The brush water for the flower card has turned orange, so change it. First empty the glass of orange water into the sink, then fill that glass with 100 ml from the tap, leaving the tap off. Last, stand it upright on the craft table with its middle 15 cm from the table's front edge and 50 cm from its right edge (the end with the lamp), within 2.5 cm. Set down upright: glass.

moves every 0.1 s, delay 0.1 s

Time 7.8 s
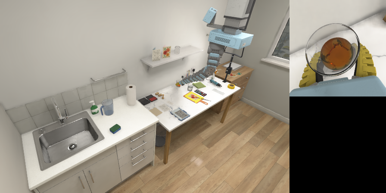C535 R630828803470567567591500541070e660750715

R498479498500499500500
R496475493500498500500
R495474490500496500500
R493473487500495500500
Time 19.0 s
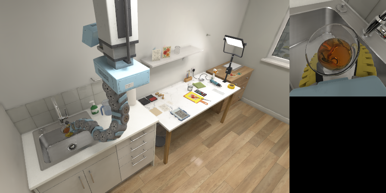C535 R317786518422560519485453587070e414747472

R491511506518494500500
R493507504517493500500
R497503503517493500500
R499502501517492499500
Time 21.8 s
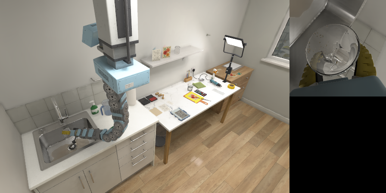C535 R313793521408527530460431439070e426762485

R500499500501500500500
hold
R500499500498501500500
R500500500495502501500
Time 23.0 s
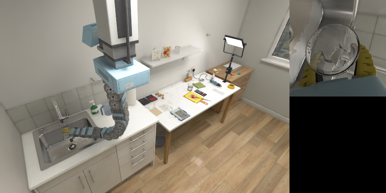C535 R313794521411536528458412477070e426760491

R500500500483505502500
R499500499483505502500
R500501499484505502500
R500501500484505501500
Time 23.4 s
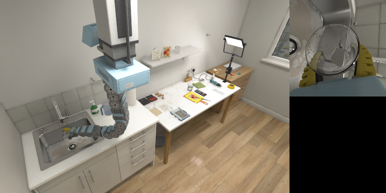C535 R313794520412541525459409504070e426760493

R500503501484505501500
R500504501484506501500
R500506500484507500500
R500506500484507500500
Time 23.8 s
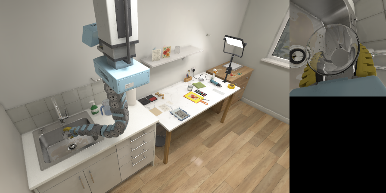C535 R314796521414546522462413531070e424759493

R499506500484507500500
R500507500484507500500
R500507500484507500500
R500506500484507499500
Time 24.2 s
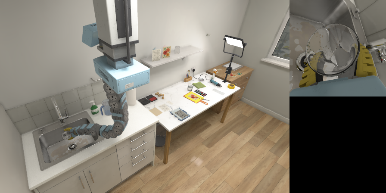C535 R314799520416551519467424556070e422759492

R499505500484507500500
R499506500484507500500
R501507501484507499500
R500507500484508499500
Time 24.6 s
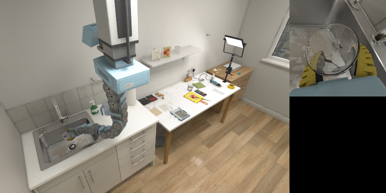C535 R314803521418556515473441576070e419758491

R499509500485508499500
R500511500485509499500
R501513500485509499500
R501515499485509498500
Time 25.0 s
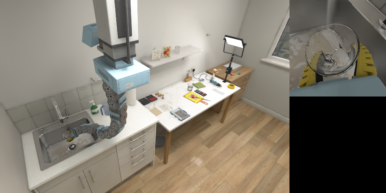C535 R313807521421560511484461591070e415758489

R501515500485509497500
R500514500486509497500
R501514500486509498500e492499502
R500514499486509498500e493500503
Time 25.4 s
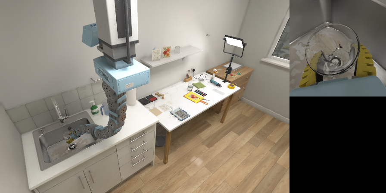C535 R313814521424565508497483599070e411757489

R501518500488508498500
R500523501492506499500
R500524501496503499500
R500521500
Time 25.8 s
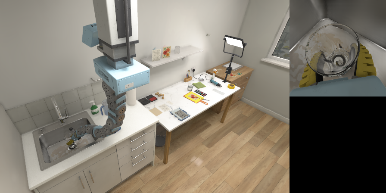C535 R314824520426567506507499600070e407759492

R501514500
hold
hold
R499499501
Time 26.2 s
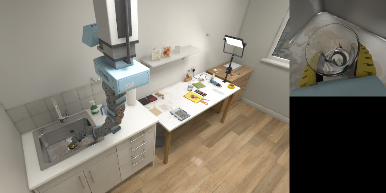C535 R314829520427568506507500600070e407759494

hold
hold
hold
R500499500
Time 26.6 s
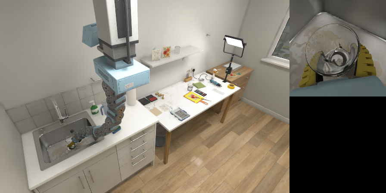C535 R314829520427568506507499600070e407759494

hold
R501499500
hold
hold
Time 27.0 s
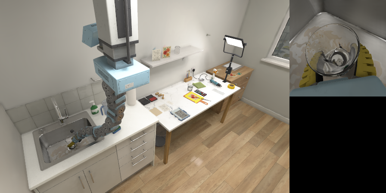C535 R314829520427568506507499600070e407759494

hold
R500500500
R500502501
R500504501
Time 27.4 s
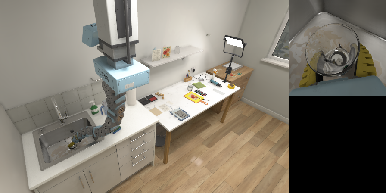C535 R314829520427568506507499600070e407760494

R500505500499500500500
R500505499
R500499500500500500500
hold
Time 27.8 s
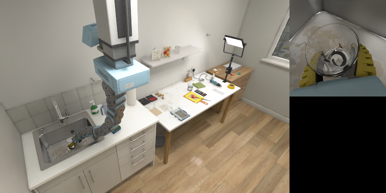C535 R314830521426567505507500600070e407760495

hold
hold
hold
hold
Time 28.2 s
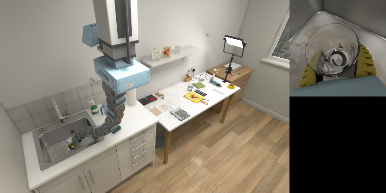C535 R314830521426568505507500600070e407760495

R500500500500500500515
hold
hold
R500500499
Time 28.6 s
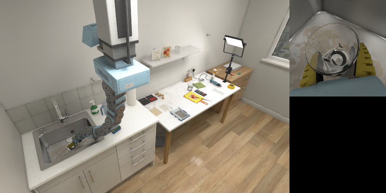C535 R314830521426568506507500600091e407760495

hold
hold
hold
R504496500
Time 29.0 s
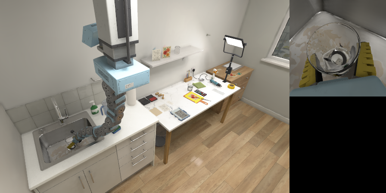C535 R314830521426568505507500600092e407760495

R511490499
R520482498
R527473499e518492471
R527465505500499500500e511485471
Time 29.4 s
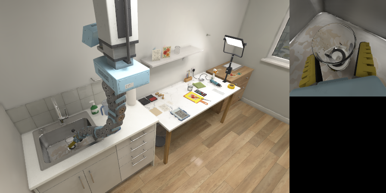C535 R320824520427568505507500600092e414758486

R521459511500499499500e507484483
R514455518500499499500
R506454522500498499500
R500454525500497498500
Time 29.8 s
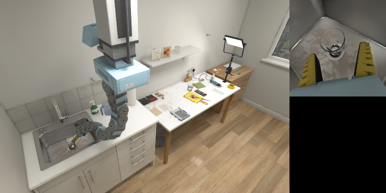C535 R329805526428569505506500600092e414751482

R498454525500497497500
R496454526500497498500e484484524
R494455527499497498500e483484529
R491457529e480483532
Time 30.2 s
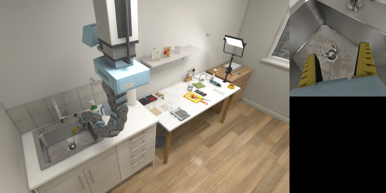C535 R328785537430571502502499600092e407743492

R488459530500498499500
R484461533500498499500
R480465533
R477468534500499499500
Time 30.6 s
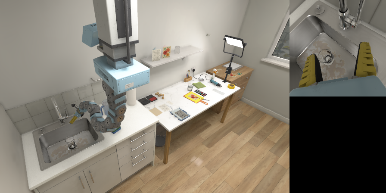C535 R322768550431573500500500600092e397735507

R476473532
R479479527
R485485519
R492491511
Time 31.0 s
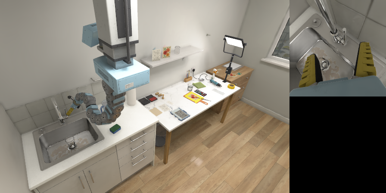C535 R313757563432574499499500600092e388727520

hold
R499500500
hold
hold
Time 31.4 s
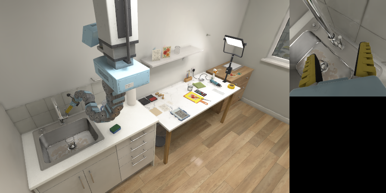C535 R311756565432573499499500600092e387726521

R500500500500500500460
R500500500500500500460
R500500500500500500460
R500500500500500500460
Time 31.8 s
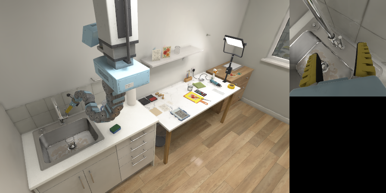C535 R311756565432573499499500600069e387726521

R500500500500500500475
hold
hold
hold
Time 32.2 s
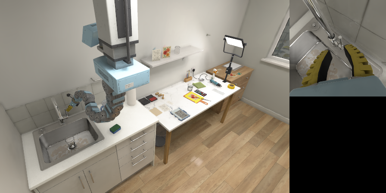C535 R311756565432573499499500600035e387726521

R497501501
R492505503
R488507504
R487508504
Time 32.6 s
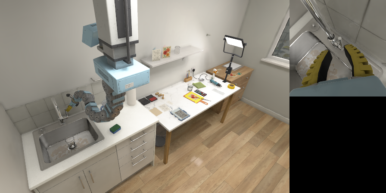C535 R309757566432573499499500600035e386726523

R487509504
R487510503
R487511502
R487513501
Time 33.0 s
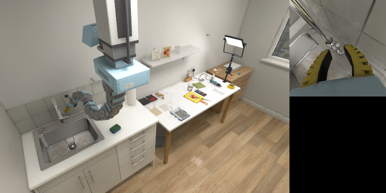C535 R302761567432574499499500600035e383726526

R488512501
R489512501
R492510500
R497504500
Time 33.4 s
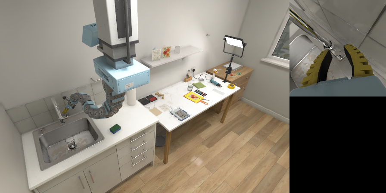C535 R297767568432574499499500600035e381726528

hold
hold
hold
hold
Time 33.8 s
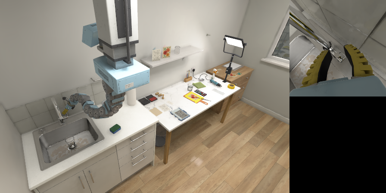C535 R297767567432573499499500600035e381727528

hold
R500501500
hold
hold
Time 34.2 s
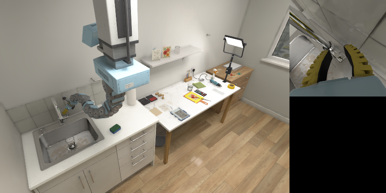C535 R297768567432573499499500600035e381727528

hold
R500500500500500500465
hold
hold
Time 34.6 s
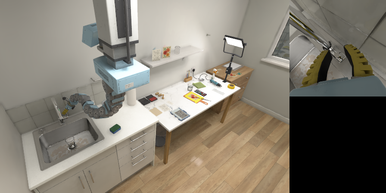C535 R297768567432573499499500600032e381727528

hold
hold
hold
hold
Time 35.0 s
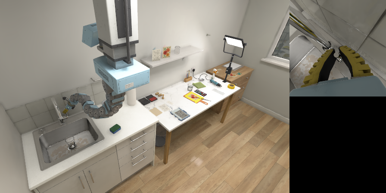C535 R297767568432573499499500600008e381727528

hold
R502502495504500503500
R505502491508500507500e513518475
R507503487510500507500e516520472
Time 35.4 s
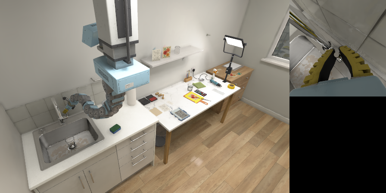C535 R297767568429571503500495600007e384730523

R509504484509500506500e515518473
R509504485505499503500e510510480
hold
hold
